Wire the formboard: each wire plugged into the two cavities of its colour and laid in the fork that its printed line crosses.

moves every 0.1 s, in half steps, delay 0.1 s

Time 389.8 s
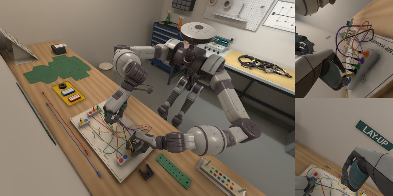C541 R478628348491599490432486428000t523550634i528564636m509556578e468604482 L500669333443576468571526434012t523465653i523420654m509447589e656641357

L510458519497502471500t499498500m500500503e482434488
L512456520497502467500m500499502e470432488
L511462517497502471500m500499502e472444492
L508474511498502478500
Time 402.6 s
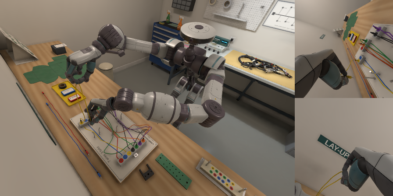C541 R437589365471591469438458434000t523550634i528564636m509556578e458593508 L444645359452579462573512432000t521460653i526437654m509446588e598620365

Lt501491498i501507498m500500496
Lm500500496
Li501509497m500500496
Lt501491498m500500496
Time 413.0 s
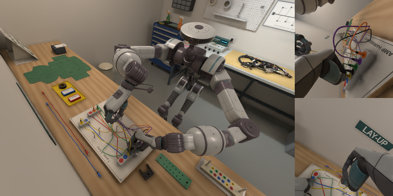C541 R478628349491599490432486428000t523550634i528564636m509556578e468603482 L500673334443576470571526434000t518450653i524429656m509445581e656643358

L503498499t504514501i499488500
L503490499t502513501i499492499e504486497
R503500499 L501484503t501505500i500498499m500500503
R510508490501500498500 L506480510t500501500i500502499
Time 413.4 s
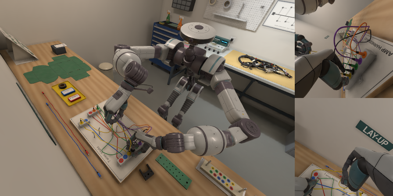C541 R478628348491599490432486428000t523550634i528564636m509556578e469603482 L501671334444577469571526434012t522464653i523419655m509446592e657641357

R522520476504500497500 L516474520
R546538452507500495500 L535454532
R562550435508500493500 L554432540
R562556438508500493500 L576416536e574456506
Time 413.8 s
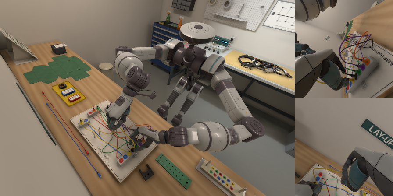C541 R486635340495600494432492427000t523550634i528564636m509556578e475605472 L507662340444577469571526435010t522464653i523421655m509446593e664637357

R546554452507500495500 L588412531e581452509
R520544475 L581410539496502495500
R501534494 L563416556494502490500
R493518505498500499500 L533428570491500486500
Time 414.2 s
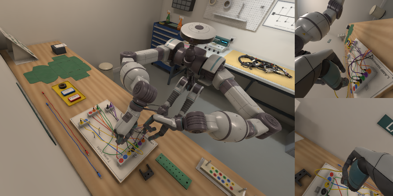C541 R492644333497600498432496427000t523550634i528564636m509556578e481609465 L524644348445577467571522434010t522464653i523421655m509446593e679627359

R495508504 L510446571491500486500
L498468555492502489500
L498482533496502491500
L499492515
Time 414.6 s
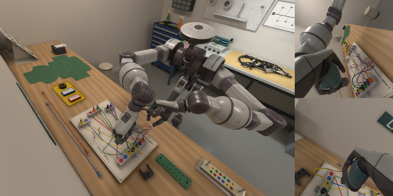C541 R492645334498600497432496427000t523550634i528564636m509556578e480609466 L525636359451579463573513432010t522464653i523421655m509446593e677621358

hold
L500500500500500500500
L500500500e502490501
Re501508498 Le500492500
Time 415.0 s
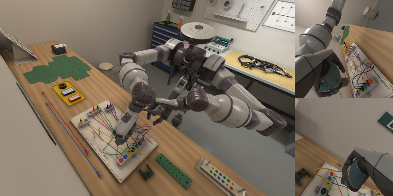C541 R492645334498600497432496427000t523550634i528564636m509556578e480609466 L525635360452579463573512433010t522464653i523421655m509446593e677620358

hold
hold
hold
hold
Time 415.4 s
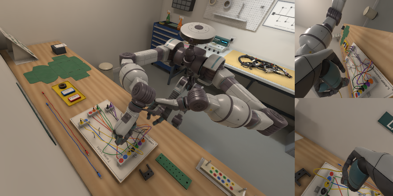C541 R492645334498600497432496427000t523550634i528564636m509556578e480610466 L525635360452579463573512433010t522464653i523421655m509446593e677620358

hold
R494512508
R487526516
R481540524
R481542526
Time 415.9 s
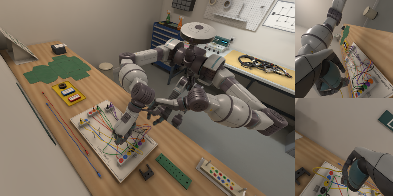C541 R490648336497600497432496427000t523550634i528564636m509556578e478613468 L525635360452579463573512433010t522464653i523421655m509446593e677620358

R482538525
R486528518
R493516510
hold
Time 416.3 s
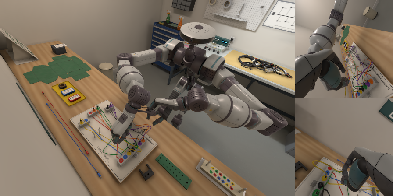C541 R487655340498600497432496427000t523550634i528564636m509556578e474616473 L525635360452579463573512432010t522464653i523421655m509446593e677620358

R500500500
hold
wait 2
L509500491
R500502500 L522500480
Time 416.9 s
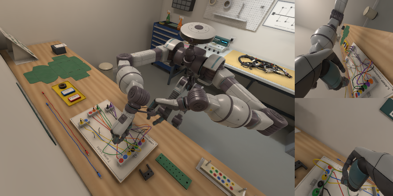C541 R487656340498600497432496427000t523550634i528564636m509556578e474616473 L525635360452579463573512432010t522464653i523421655m509446593e677620358

R502512505 L541500461
R504524514 L555500448
R505538521 L560500443
R506544526 L553502451e548496516
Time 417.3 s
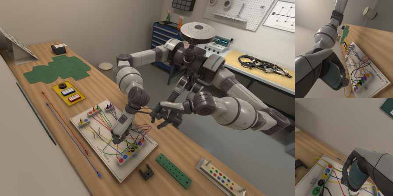C541 R487659342498600497432496427000t523550634i528564636m509556578e473619475 L534635351452579463573512433010t522464653i523421655m509446593e686621361

R506546528 L538498463
R506544528 L523498478
R506540528 L509500491
R507538529 L504502497
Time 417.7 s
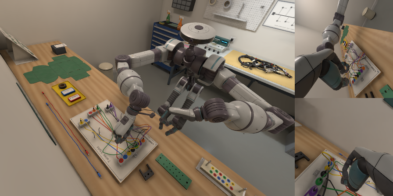C541 R489668348498600497432496427000t523550634i528564636m509556578e469623479 L541635345452579463573512432010t522464653i523421655m509446593e691621363

R505536530 L500500500
R507534529
R506528526
R505522521
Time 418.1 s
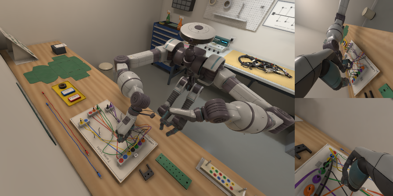C541 R490675354498600497432496427000t523550634i528564636m509556578e467627484 L541635345452579463573512432010t522464653i523421655m509446593e691621363

Rt503513490i502489490m500499503
R501506503t501496497i499507497m500498509
Rt501481500i498519499m500499509
Rt500477503i496522501m500500508
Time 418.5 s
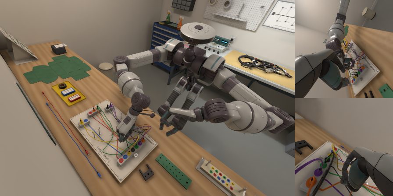C541 R491678356498600497432496427000t524549631i529568633m509554584e466628485 L541635345452579463573512432010t522464653i523421655m509446593e691621363

Rt500482503i497517502m500500507
Rt500494500i499506501
Ri499501500
Ri500499500
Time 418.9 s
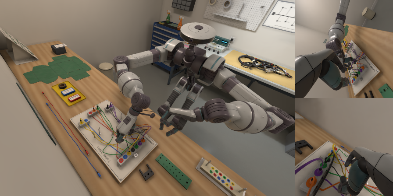C541 R490678356498600497432497427021t524529634i525587635m509554593e466628485 L541635345452579463573512432010t522464653i523421655m509446593e691621363

hold
hold
R500498500
hold
R500496500
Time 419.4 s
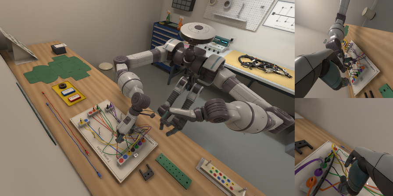C541 R490677356498600497432497427020t524529634i525586635m509554593e466628485 L541635345452579463573512432010t522464653i523421655m509446593e691621363

R500494500
R500486500
R500482500
R500472500
